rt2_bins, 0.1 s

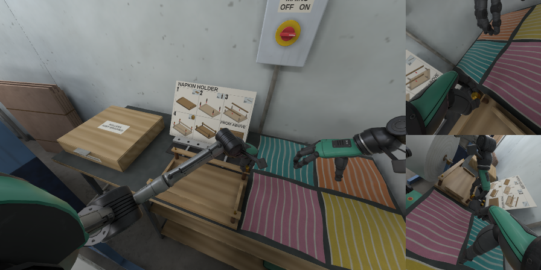R 533 -180 169, 1 0 -100, 9 100 0, 96, tips 15 -12 123, 21 106 124, 4 106 125, -13 107 122, -28 104 102. L 528 34 97, 1 -2 -100, -90 43 -2, 12, tips 15 -34 124, 24 -61 125, 7 -60 124, -10 -43 57, -22 -42 51. Base. Head 22 38. Camera 99 32 602, 70 30 -65, 37 -93 -2

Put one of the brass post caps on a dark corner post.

0 128 128 128 128 128 128 0 128 128 128 128 128 128 128 128 128 128 128 128 128 128 128 128 128 128 128 128 128 255 128 131 129 128 127 128 128 128 128 128 128 128 128 128 128 128 128 128 128 128
